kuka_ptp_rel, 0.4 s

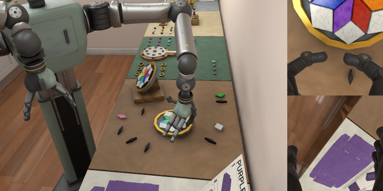R joints 135 29 -110 127 -69 33 97, 397 -103 328, 0 0 -100, 0 100 0, 126, tips 0 -75 145, 23 74 147, 0 74 147, -23 74 147. L joints 92 62 -115 99 -66 -2 48, 484 389 49, 1 -3 -100, -21 98 -3, 24, tips 0 22 129, 23 -103 129, 0 -19 131, -23 -103 129. Torso joints 813. Base. Camera 1191 -153 851, -73 37 -57, 50 86 -8

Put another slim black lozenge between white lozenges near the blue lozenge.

R: PTP_REL {A1 0.06, A2 0.07, A3 0.08, A4 0.20, A5 0.01, A6 0.00, A7 0.16}
L: PTP_REL {A1 -1.86, A2 -6.85, A3 -0.15, A4 -22.46, A5 1.65, A6 10.26, A7 -17.78}
L: GRIP(19.1)
L: SET_thumb({thumb_x 0.0, thumb_y -1.5, thumb_z -0.3})
L: SET_index({index_x 0.0, index_y 0.0, index_z -1.1})
L: SET_middle({middle_x 0.0, middle_y 1.4, middle_z 0.8})
L: SET_ring({ring_x 0.0, ring_y -0.6, ring_z -1.6})
